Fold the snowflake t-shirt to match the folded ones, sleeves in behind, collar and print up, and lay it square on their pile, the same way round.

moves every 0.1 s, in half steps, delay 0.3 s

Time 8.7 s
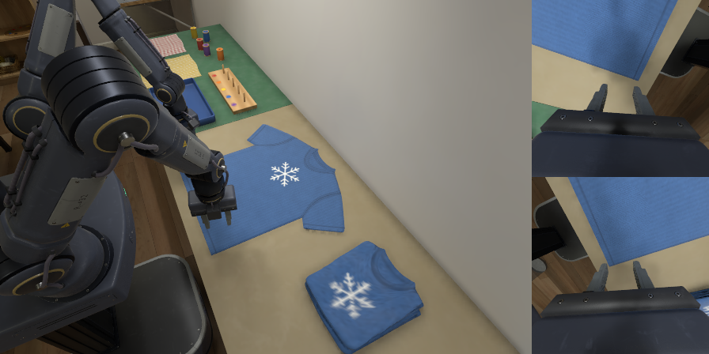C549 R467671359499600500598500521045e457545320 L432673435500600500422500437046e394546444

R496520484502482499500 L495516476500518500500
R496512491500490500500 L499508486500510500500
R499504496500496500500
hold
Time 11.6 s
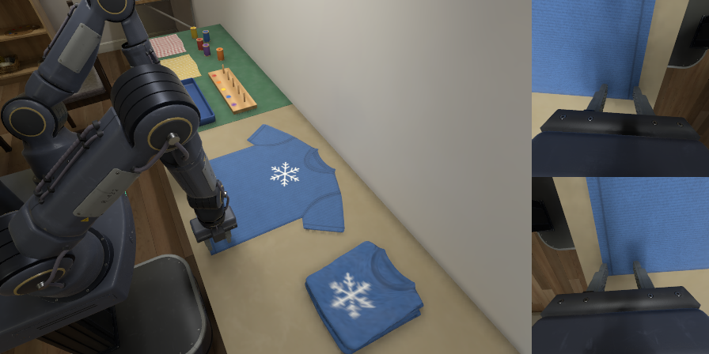C549 R465690356500600500590500543045e464557333 L431690428501600500410501457046e413556438

R497504499 L500504500
R497504499 L500504500
R500504500 L497504499
hold
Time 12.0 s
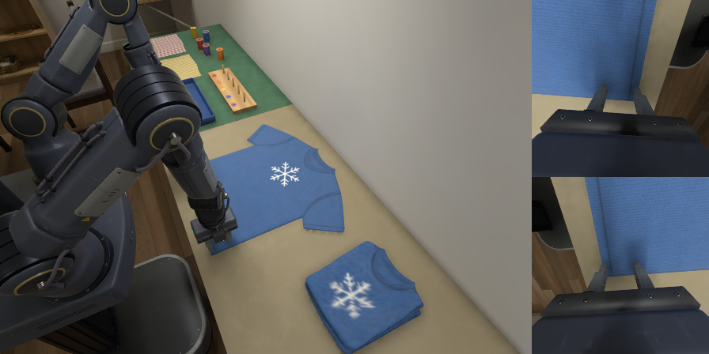C549 R465691356500600500590500543045e464558334 L431692428501600500410501457046e414557438

hold
hold
hold
hold
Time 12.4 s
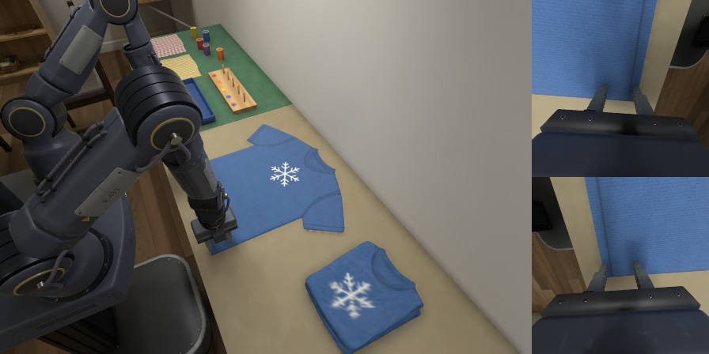C549 R465692356500600500590500543046e465558334 L431692428500600500410501457046e414557438

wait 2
R499504498499500498490 L500502500500500500490
R499502498499500498490 L500502500500500500490
R497502499500500500490 L498502501500500500490
hold
L499502498502500499497
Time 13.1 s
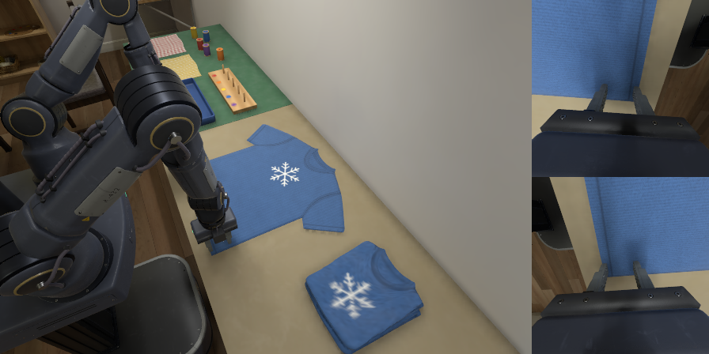C549 R465692356500600500590500543046e464558334 L431692428500600500410500457046e414558439

R500504500500500500497
hold
L500504500
R499502498
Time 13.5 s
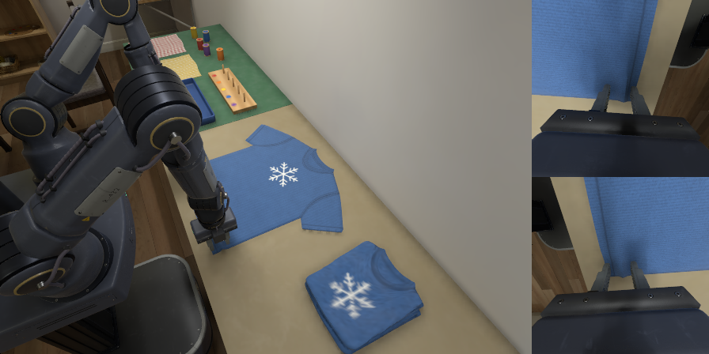C549 R465692356500600500590500543036e464558334 L431692428500600501410500457036e414558438

hold
L500502500499500498500
hold
hold
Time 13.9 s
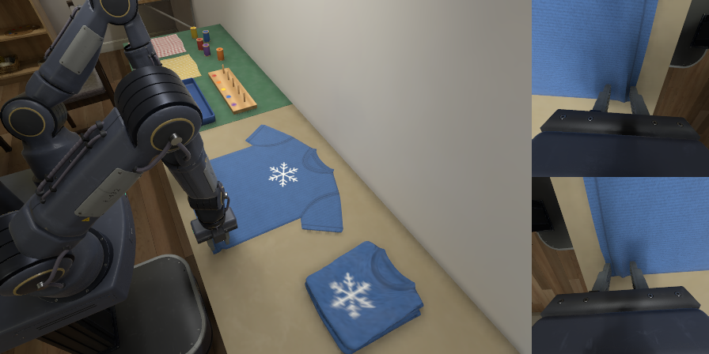C549 R465692356500600500590500543033e465558334 L431692428500600501410500457034e414558438

R499504498499500498490 L500502500500500500490
hold
L500504500
R499502498
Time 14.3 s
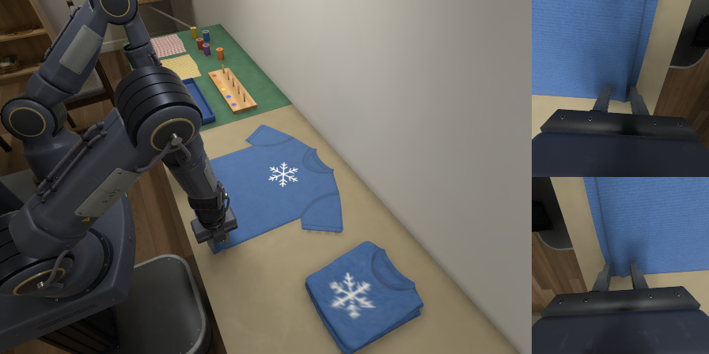C549 R465692356500600500590500543033e465558334 L431692428500600500410500457034e414558438

hold
R499504498500500500497 L498502501501500497497
hold
hold
